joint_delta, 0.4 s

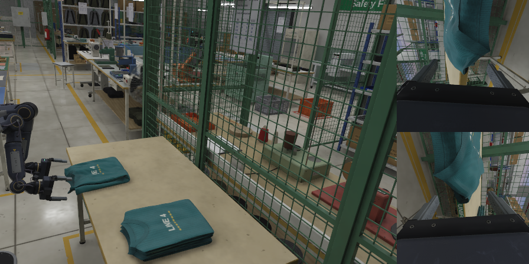R joints -41 102 -40 113 28 -77 -56, 525 -142 20, 96 0 -28, 28 -1 96, 104. L joints -15 89 -11 107 -164 88 84, 533 90 12, 96 0 -26, -26 1 -96, 104. Torso joints 586. Base. Camera 384 -1634 904, 49 80 -35, 87 -49 8

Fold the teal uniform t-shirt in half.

R512485478454476554487500 L495492483451499435501499 T499 B500500500
